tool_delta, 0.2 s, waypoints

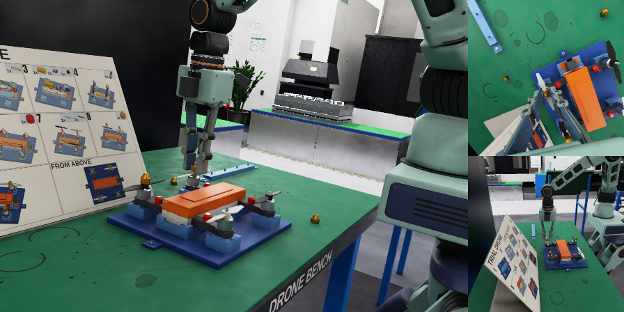R -49 198 832, 0 100 1, 75 0 -66, 23. Base. Camera 287, 3 21 98, 99 -13 0

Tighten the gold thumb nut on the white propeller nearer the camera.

R500500500501500395501 B500500499
